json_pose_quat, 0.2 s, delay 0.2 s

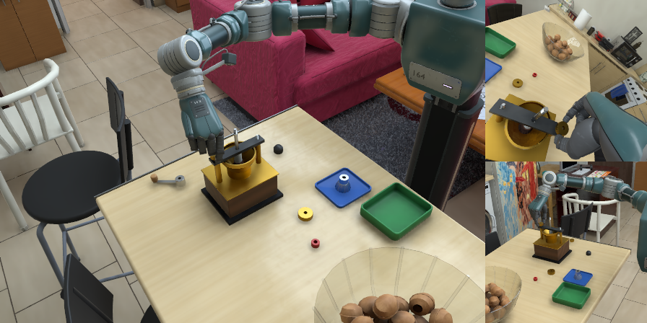R 625 -190 170, -1 -1 -100, 31 95 -1, 13, tips 17 27 124, 15 67 125, 7 44 64, -10 41 57, -22 41 52. Camera 1013 424 796, -45 -59 -67, -76 65 -7
{"arm": {"position": [0.625, -0.190, 0.170], "rotation": [0.005, -0.158, -0.987, 0.004], "gripper": 0.013, "thumb": [0.017, 0.027, 0.124], "index": [0.015, 0.067, 0.125], "middle": [0.007, 0.044, 0.064], "ring": [-0.010, 0.041, 0.057], "little": [-0.022, 0.041, 0.052]}}

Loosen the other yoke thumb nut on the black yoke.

{"arm": {"position": [0.623, -0.191, 0.171], "rotation": [0.003, -0.516, -0.856, 0.003], "gripper": 0.021, "thumb": [0.015, 0.022, 0.124], "index": [0.015, 0.072, 0.125], "middle": [0.006, 0.043, 0.072], "ring": [-0.010, 0.040, 0.063], "little": [-0.021, 0.040, 0.057]}}
